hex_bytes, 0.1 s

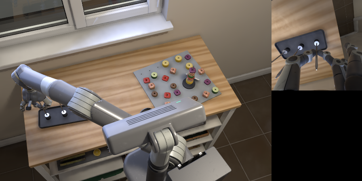R -506 1286 731, 0 100 0, -99 0 13, 0, tips 0 -13 175, 30 96 175, 0 10 177, -30 100 175. Base. Camera 2266, 0 84 54, 100 0 0

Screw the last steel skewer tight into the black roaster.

8037F7800801801A9BFFF800800800800800800800800800800800800800800800
